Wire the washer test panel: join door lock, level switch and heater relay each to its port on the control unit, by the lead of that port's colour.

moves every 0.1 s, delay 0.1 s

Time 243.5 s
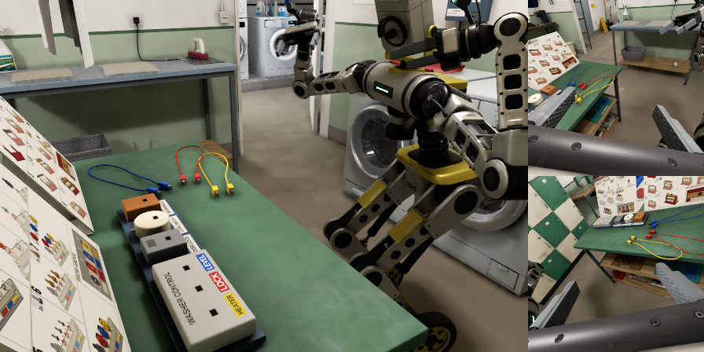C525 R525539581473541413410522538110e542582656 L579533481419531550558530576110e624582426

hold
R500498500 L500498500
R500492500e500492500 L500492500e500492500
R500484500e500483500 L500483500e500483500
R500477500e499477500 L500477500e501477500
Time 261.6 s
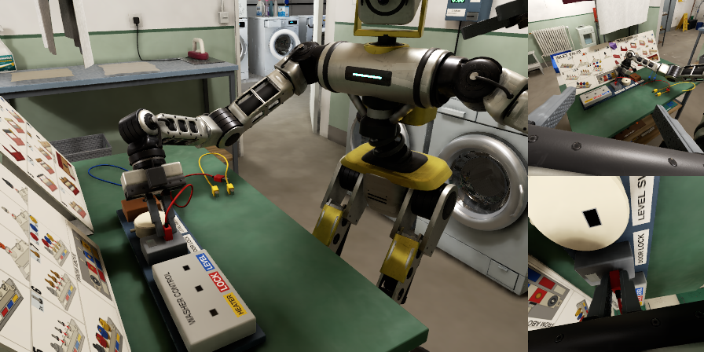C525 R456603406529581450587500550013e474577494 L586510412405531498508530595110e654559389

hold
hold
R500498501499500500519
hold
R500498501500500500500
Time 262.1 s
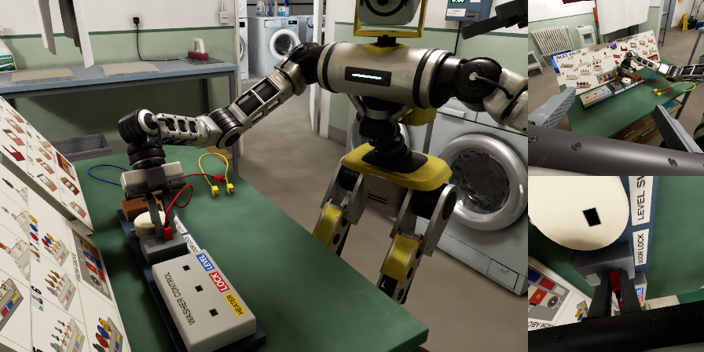C525 R456602406529582450587500550014e474577494 L586510412405531498508530595110e654559389

hold
R498495503500500500496
R495485510
R491470515
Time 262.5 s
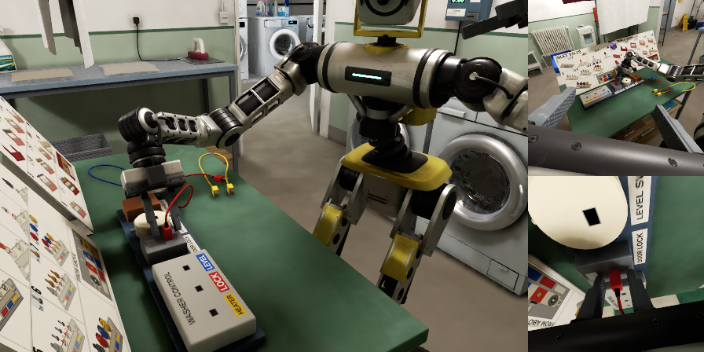C525 R456601407529582450587500550028e473577495 L586510412405531498508530595110e654559389

R491456516
R495449516
R503449516
R512464523500498500500
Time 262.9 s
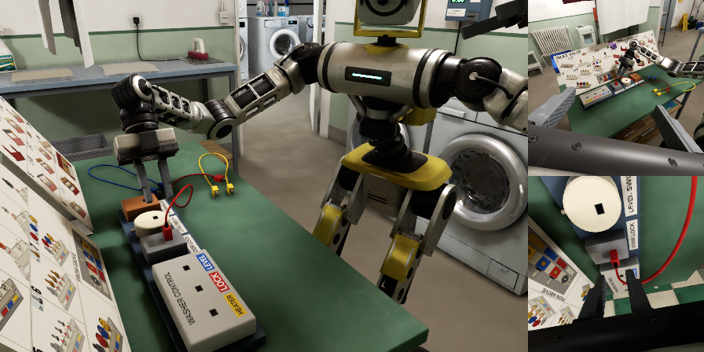C525 R452584413529581449587500550028e469571497 L586510412405531498508530595110e654559389

R522489536500497499500e493509534
R527510545500497499500e493516553
R529518549500496499500e498518557
R528519550500495498500
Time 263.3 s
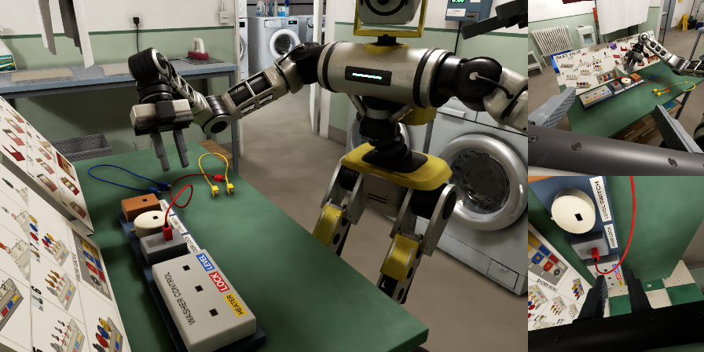C525 R460577427530581450585501552028e465572510 L586510412405531498508530595110e654559389

R525519550499494498500
R522520551499492498500
R519521553499491498500
R514521554499489498500e517505555
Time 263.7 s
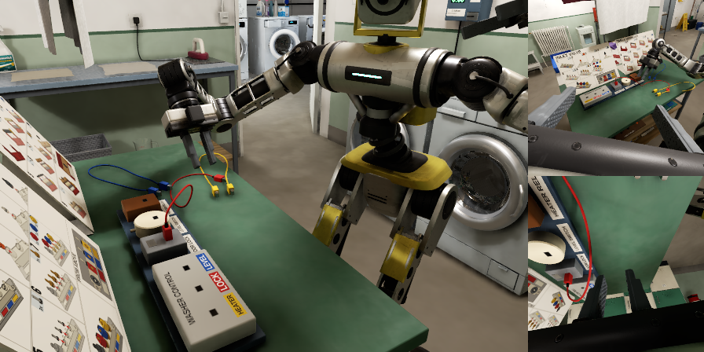C525 R470584449535580451581500559028e468579534 L586510412405531498508530595110e654559389

R509522554498487498500e520501552
R504522554498486498500e521496548
R498521554498485497500e520493542
R494520552498484497500e515486536
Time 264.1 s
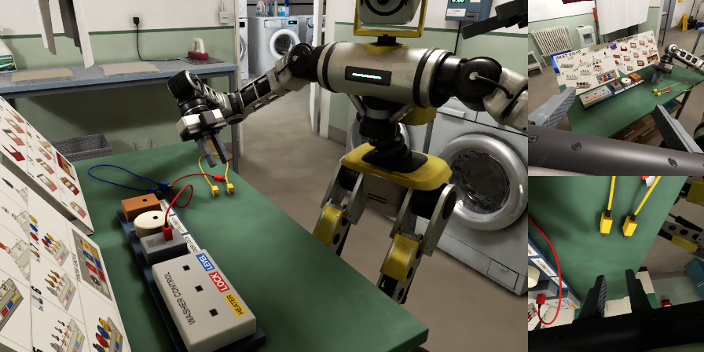C525 R474593472545578456570501572028e476579556 L586510412405531498508530595110e654559389

R492519547498484497500e509479531
R492515538499487498500e503475523
R494510527500491498500e501481515
R496506515500495499500
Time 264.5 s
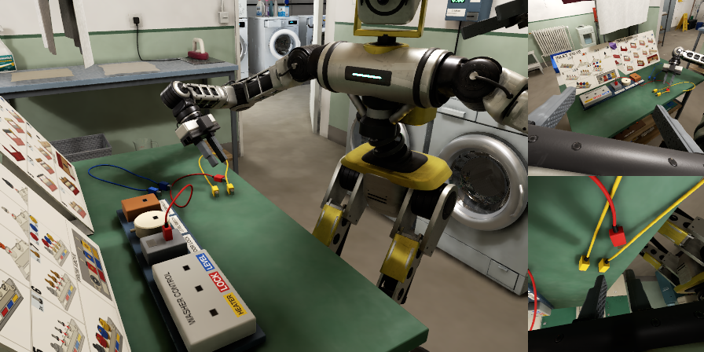C525 R471600491556575464553501585028e481572569 L586510412405531498508530595110e654559389

R498503506
hold
hold
R496515502
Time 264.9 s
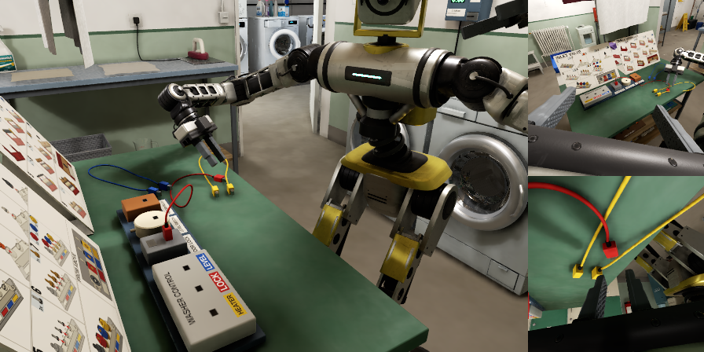C525 R470602495558574467549501587028e481570571 L586510412405531498508530595110e654559389

R494528503501499500500
R499528500
R504520497
R505511497
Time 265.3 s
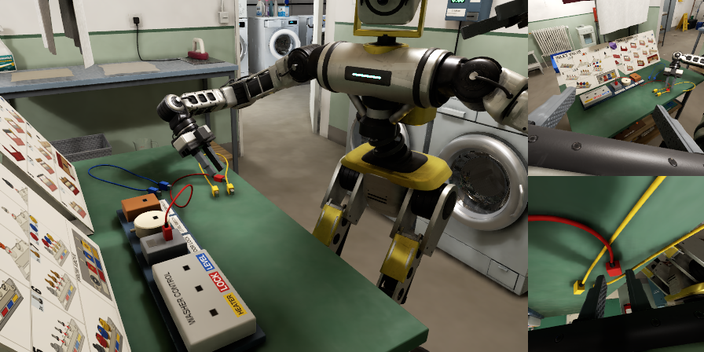C525 R469610496559574468548500588028e481572570 L586510412405531498508530595110e654559389

R502504499
hold
R500500500500500500472
hold
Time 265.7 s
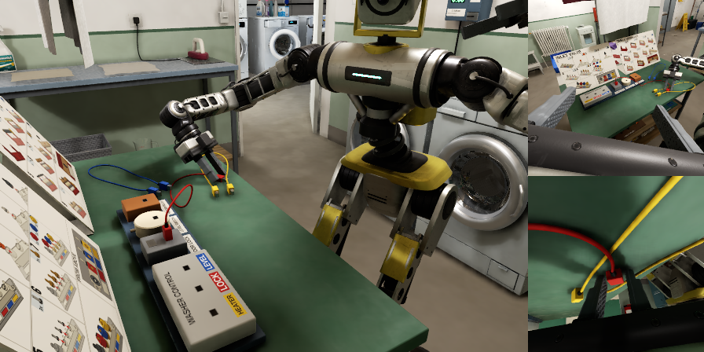C525 R470613495559574468548500588028e482573570 L586510412405531498508530595110e654559389

hold
hold
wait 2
R490495505
R482486510
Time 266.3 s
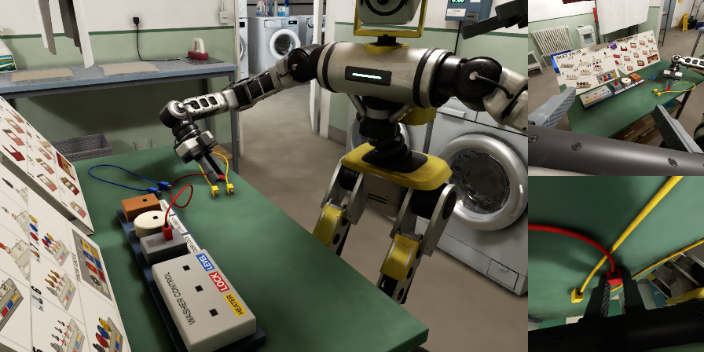C525 R470613495559574468548500588019e482573570 L586510412405531498508530595110e654559389

R485468507500500501500e490478504
R496455498499499502500e488470505
R508461479496494506500
R517476462493490510500
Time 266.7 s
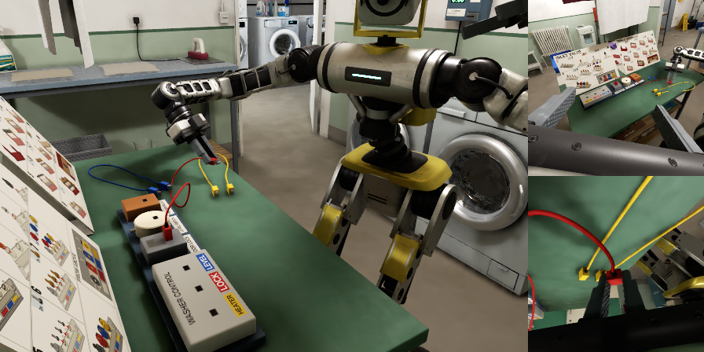C525 R466599496557576468547502588019e478565571 L586510412405531498508530595110e654559389

R521488451491487513500
R522493447491486515500
R521495446491486516500
R519496445492486517500
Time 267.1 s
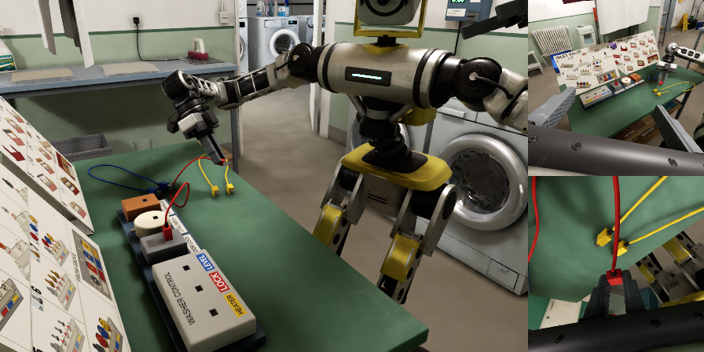C525 R475594475548582469526520594019e472570559 L586510412405531498508530595110e654559389

R517496445493486519500
R515495444494487520500
R512495443495488521500e490498441
R509496443496488522500e493493440
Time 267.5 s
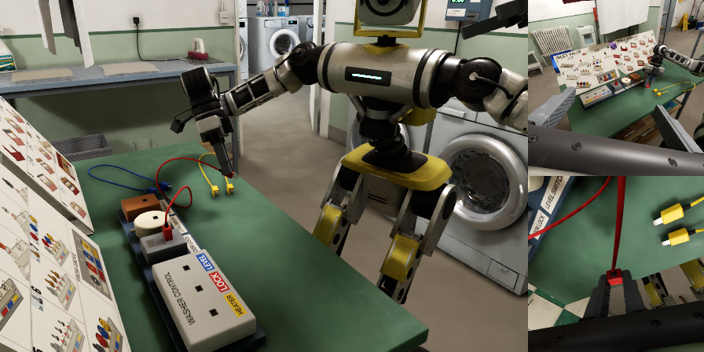C525 R482592452530590469499532595019e467576536 L586510412405531498508530595110e654559389

R506496443497489523500e497490439
R504495442497490524500
R502494441497492526500
R500494441498493527500
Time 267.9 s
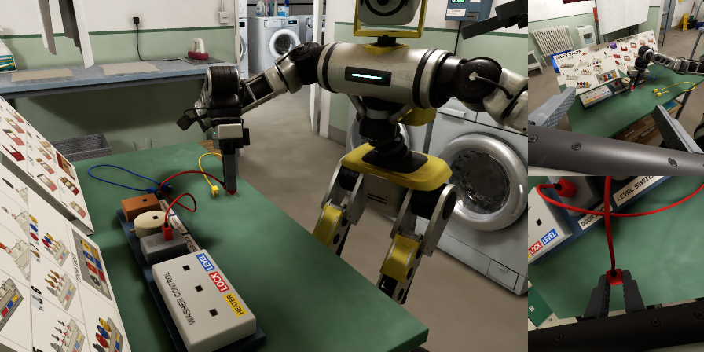C525 R484590427503595468473531591019e465572510 L586510412405531498508530595110e654559389

R498494441498494527500
R496493441498495527500
R495493441498497528500e521471452
R493493441499498529500e526468453
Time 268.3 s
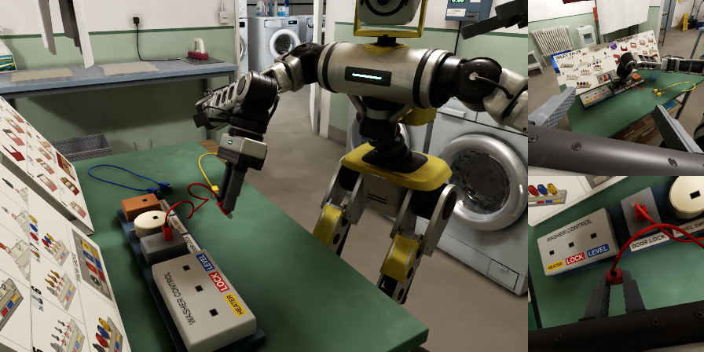C525 R484587402469588465455519588019e471563486 L586510412405531498508530595110e654559389

R492494442499499528500e532468455
R491498446499499525500e536470459
R488508457498500517500e532482470
R484520470498500509500e524500482
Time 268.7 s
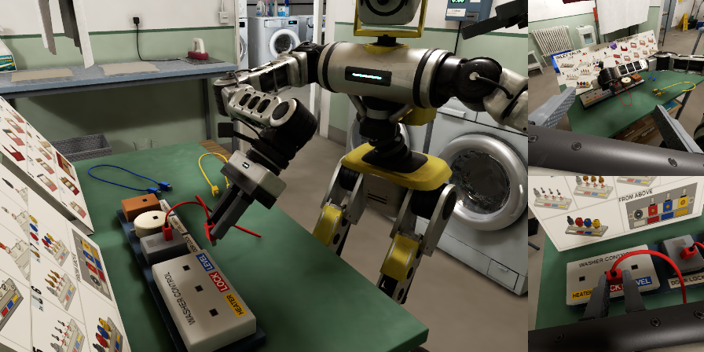C525 R481585379438570464450501587019e485549467 L586510412405531498508530595110e654559389

R486522483
R491518491
R496510496
hold
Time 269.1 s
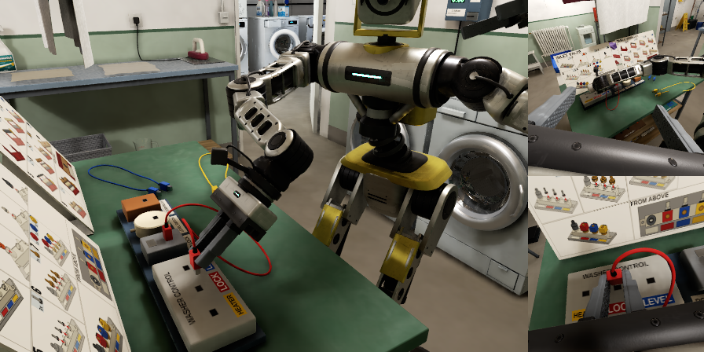C525 R476593372435566463450500587019e492550462 L586510412405531498508530595110e654559389

hold
R500501501
R500502500
R502507499e503500498
R503511497e506499496
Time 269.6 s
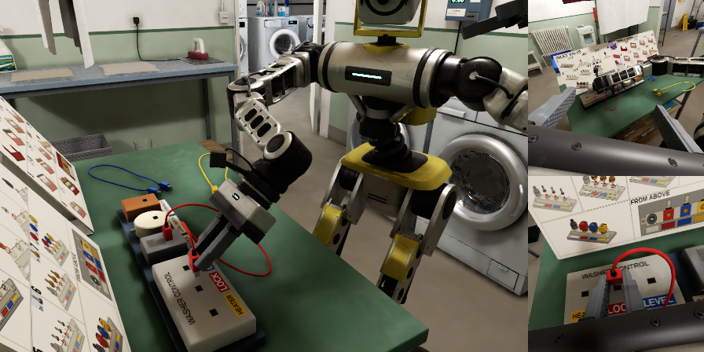C525 R476593372435566463450500587019e493551462 L586510412405531498508530595110e654559389

R502511498e505500496
R501509499e503501498
R500508500
R500508500
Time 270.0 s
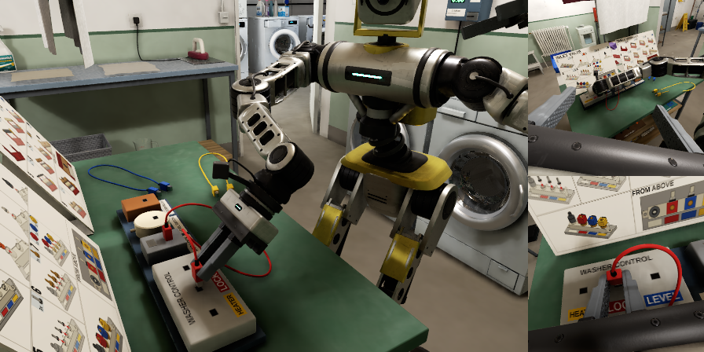C525 R477598371435566463450500587019e494551461 L586510412405531498508530595110e654559389

R500508500
R500508501
R500507501501500500500
hold
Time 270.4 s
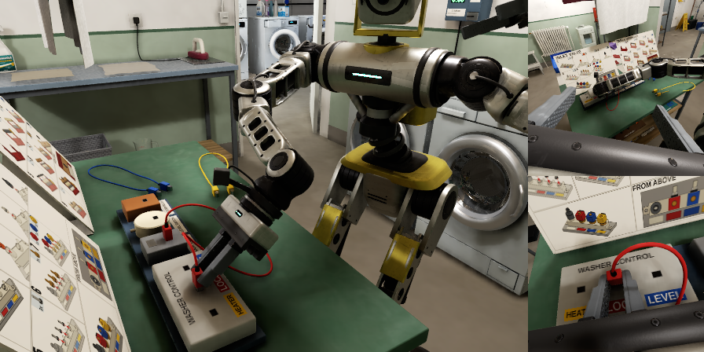C525 R477600371435566462450500587019e495552460 L586510412405531498508530595110e654559389

hold
R500508501
R500512501
R500514501
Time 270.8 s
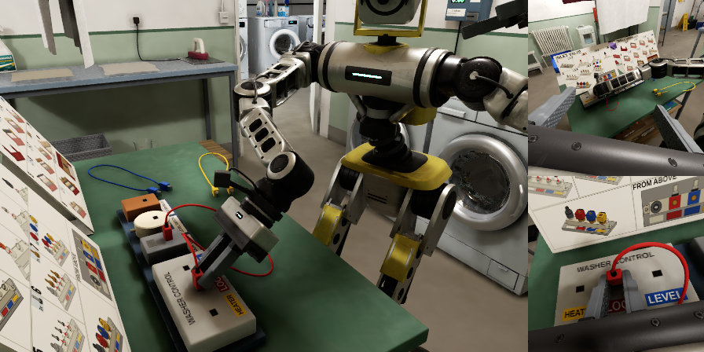C525 R477601371434565462450500587019e495552460 L586510412405531498508530595110e654559389

R500516501
hold
hold
R500506501
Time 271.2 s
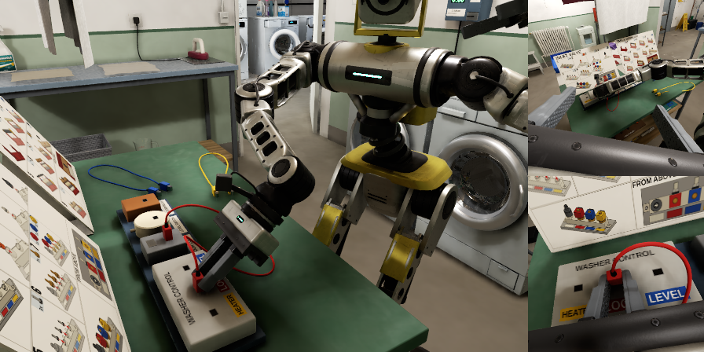C525 R477602371434564462450500587019e496553460 L586510413405531498508530595110e654559389

R500501501
R500499501
hold
hold
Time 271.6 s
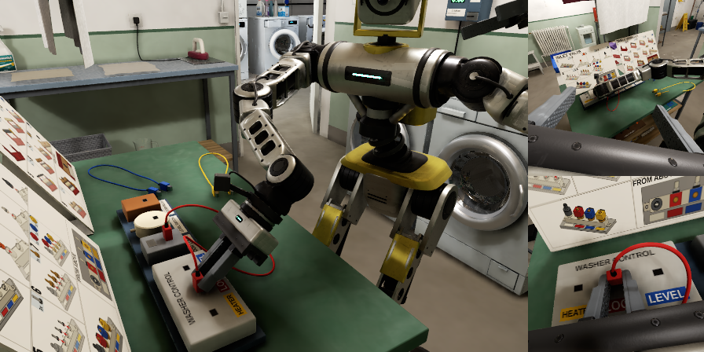C525 R477602371435566463450500587019e495553460 L586510412405531498508530595110e654559389

R500500500500500500500
hold
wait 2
R500500500500500500513
hold
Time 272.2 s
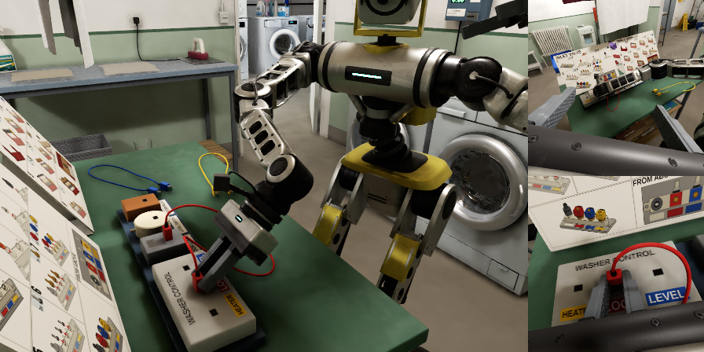C525 R477602371435566463450500587019e496553460 L586510412405531498508530595110e654559389

hold
hold
R504496503
R512488508
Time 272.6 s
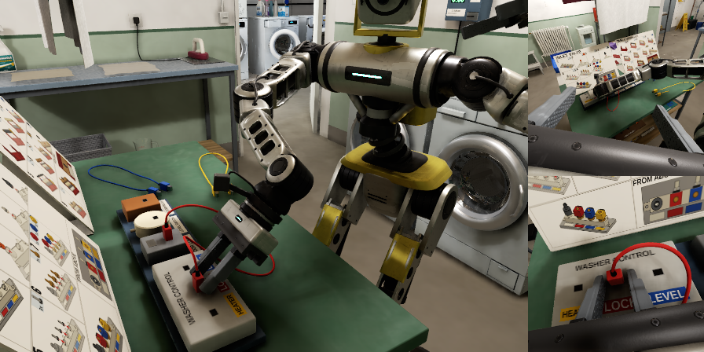C525 R477602371435566463450500587032e496553460 L586510412405531498508530595110e654559389

R519475511
R521461512
R515451513501501499500
R502449518501502498500
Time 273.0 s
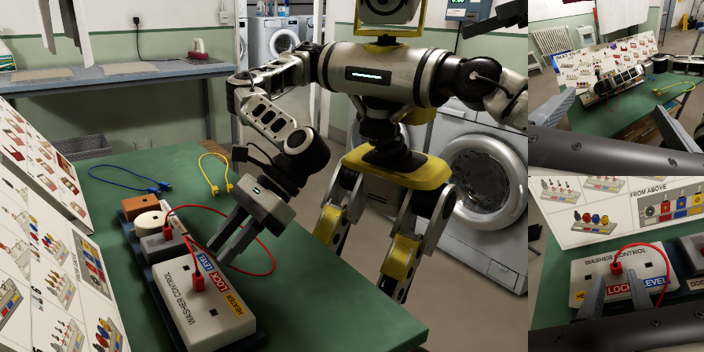C525 R484589375435566462450500586032e492548462 L586510412405531498508530595110e654559389

R489455527502503498500
R480469540503503496500
R475482549503504495500
R472489554503505494500
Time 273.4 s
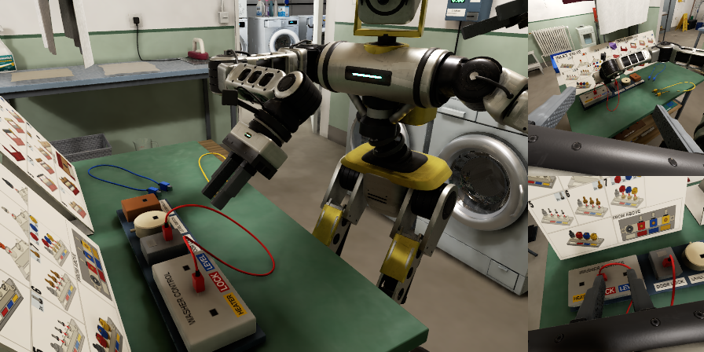C525 R479573389437570466453500588032e482538469 L586510412405531498508530595110e654559389

R472493555504506493500
R472497556504506493500
R472501556504507492500
R473504556504508490500
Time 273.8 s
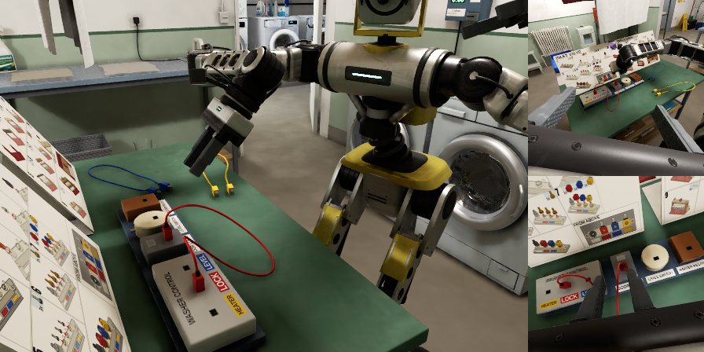C525 R468570412441577474460500592032e467537486 L586510412405531498508530595110e654559389

R474507556505509489500e481496550
R475511557505509488500e485495551
R476514556505510486500e489501550
R478518555505512483500
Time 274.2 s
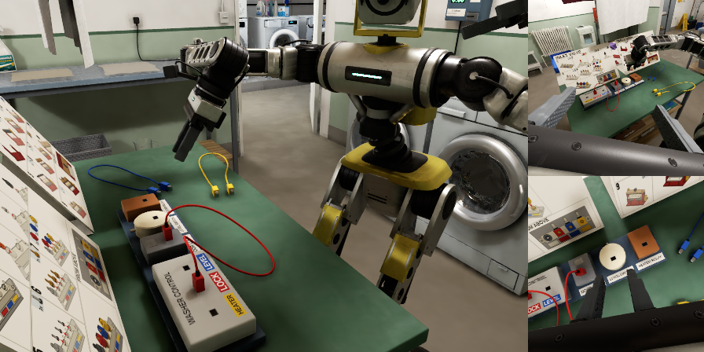C525 R457573436452587486472500596032e459537508 L586510412405531498508530595110e654559389

R479522554504513481500
R480525552503515480500
R482527548503516478500
R485527541501517477500
